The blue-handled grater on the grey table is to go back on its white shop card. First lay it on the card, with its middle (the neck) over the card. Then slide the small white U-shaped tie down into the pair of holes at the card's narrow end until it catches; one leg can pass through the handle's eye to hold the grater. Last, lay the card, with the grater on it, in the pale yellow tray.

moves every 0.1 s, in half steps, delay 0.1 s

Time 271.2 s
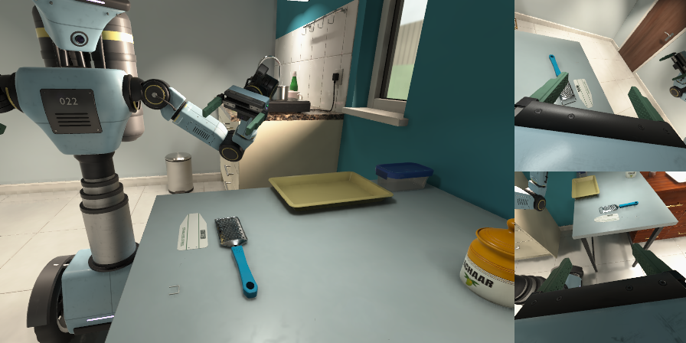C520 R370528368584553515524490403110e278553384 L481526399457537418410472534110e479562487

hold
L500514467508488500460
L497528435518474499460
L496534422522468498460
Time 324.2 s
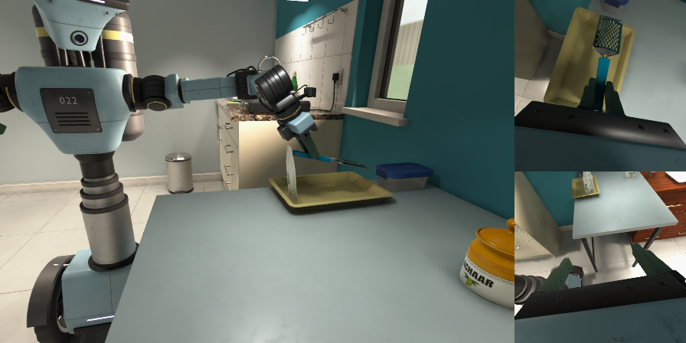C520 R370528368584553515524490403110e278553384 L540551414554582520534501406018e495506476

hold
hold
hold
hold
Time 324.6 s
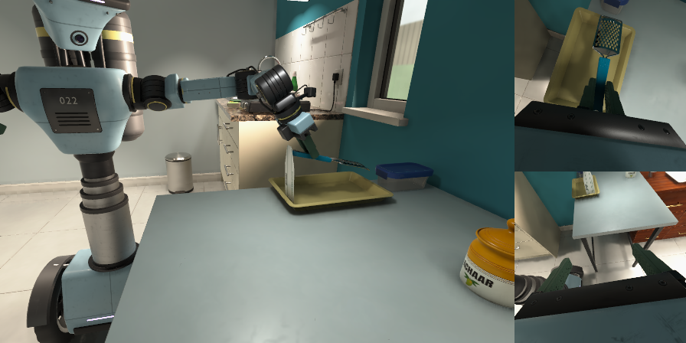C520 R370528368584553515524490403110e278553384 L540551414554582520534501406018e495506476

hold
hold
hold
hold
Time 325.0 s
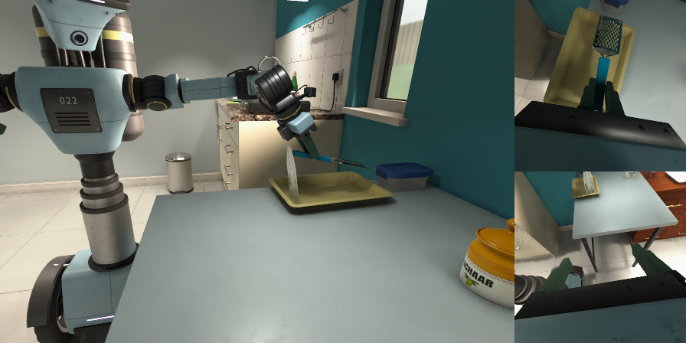C520 R370528368584553515524490403110e278553384 L540551414554582520534501406018e495506476

hold
hold
hold
hold
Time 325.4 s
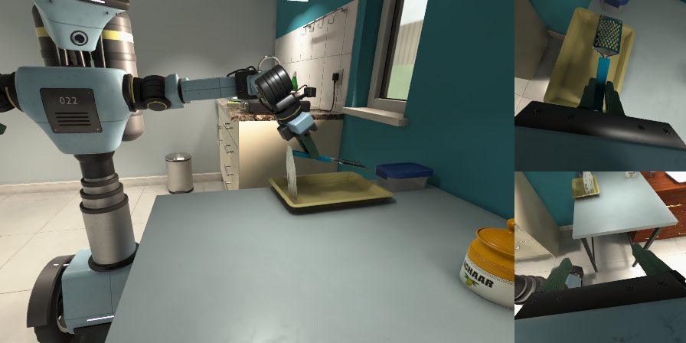C520 R370528368584553515524490403110e278553384 L540551414554582520534501406018e495506476

hold
hold
hold
hold
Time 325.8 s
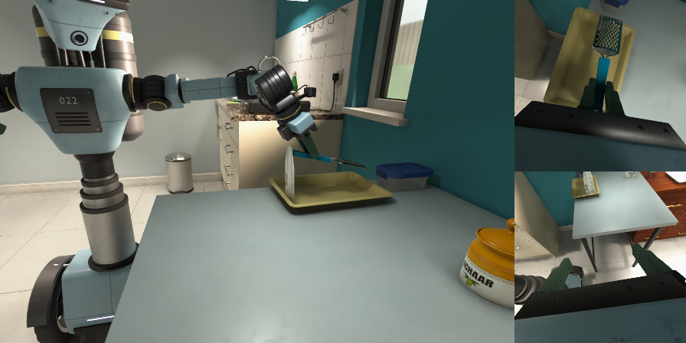C520 R370528368584553515524490403110e278553384 L540551414554582520534501406018e495506476

hold
hold
hold
hold
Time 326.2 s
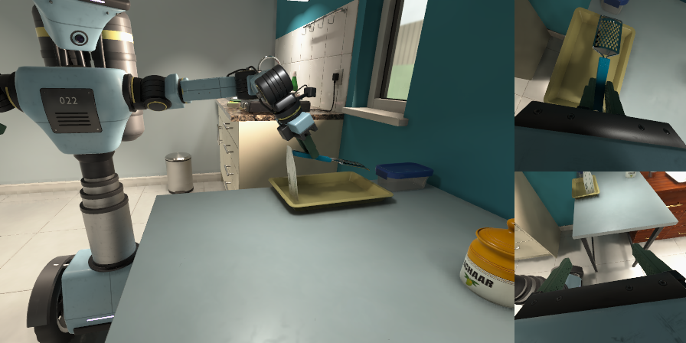C520 R370528368584553515524490403110e278553384 L540551414554582520534501406018e495506476

hold
hold
hold
hold
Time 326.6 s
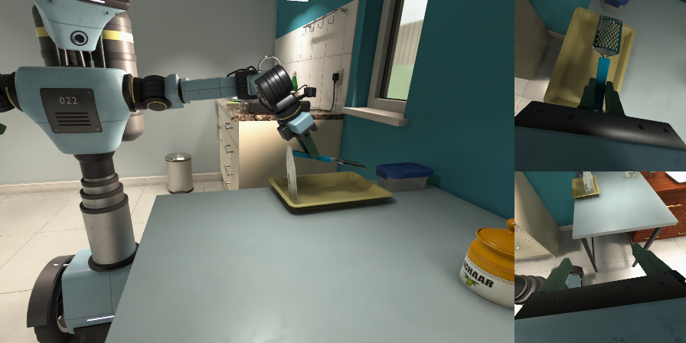C520 R370528368584553515524490403110e278553384 L540551414554582520534501406018e495506476

hold
hold
hold
hold
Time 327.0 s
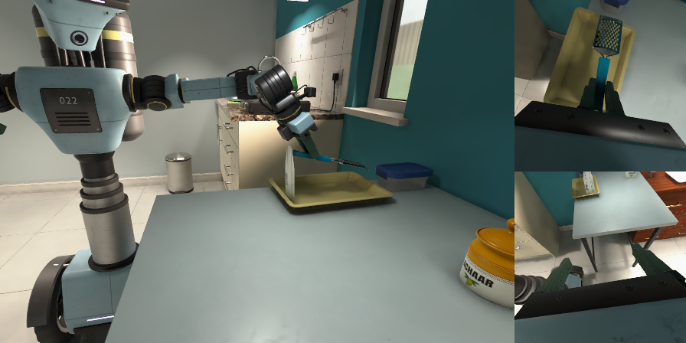C520 R370528368584553515524490403110e278553384 L540551414554582520534501406018e495506476

hold
hold
hold
hold
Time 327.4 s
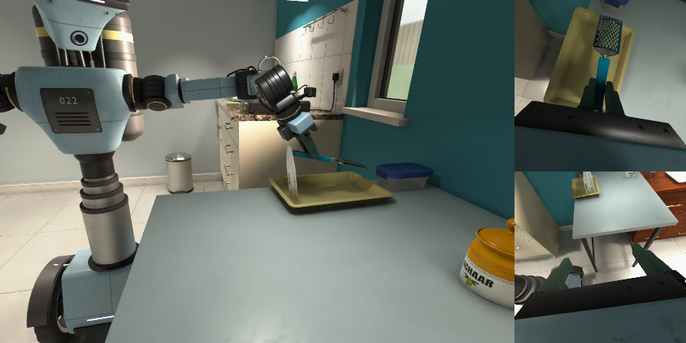C520 R370528368584553515524490403110e278553384 L540551414554582520534501406018e495506476

hold
hold
hold
hold
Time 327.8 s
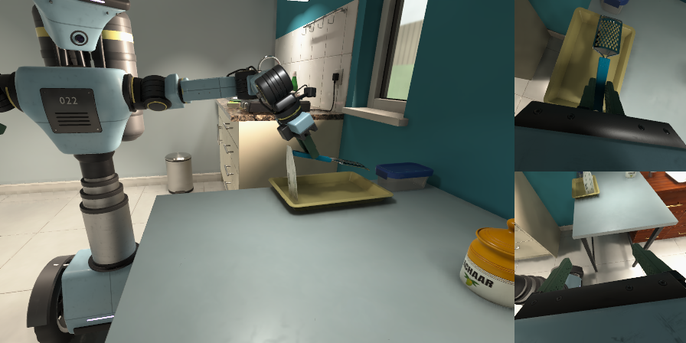C520 R370528368584553515524490403110e278553384 L540551414554582520534501406018e495506476

hold
hold
hold
hold
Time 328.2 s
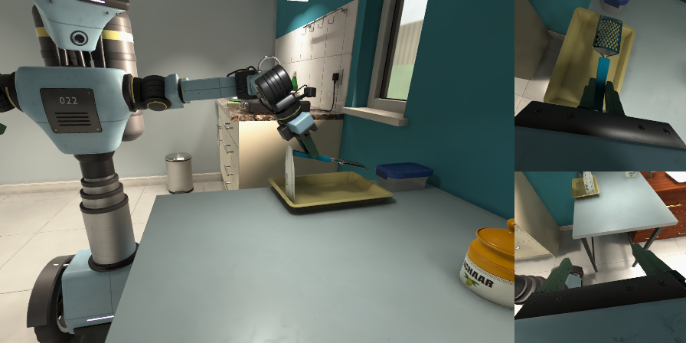C520 R370528368584553515524490403110e278553384 L540551414554582520534501406018e495506476

hold
hold
hold
hold
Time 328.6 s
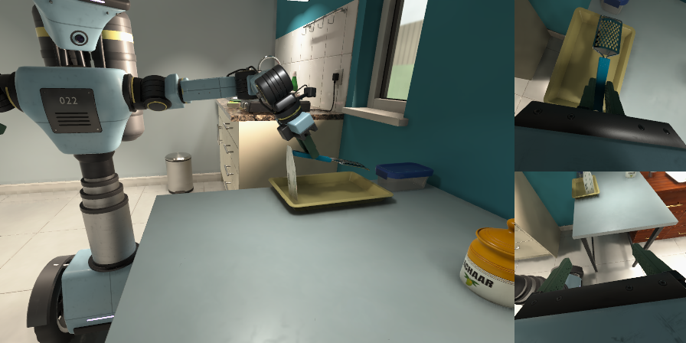C520 R370528368584553515524490403110e278553384 L540551414554582520534501406018e495506476

hold
hold
hold
hold
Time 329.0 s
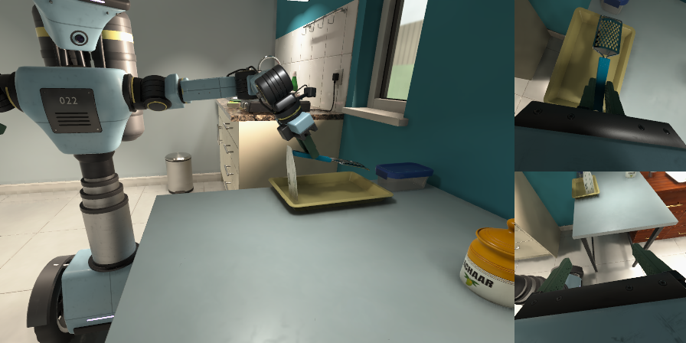C520 R370528368584553515524490403110e278553384 L540551414554582520534501406018e495506476

hold
hold
hold
hold
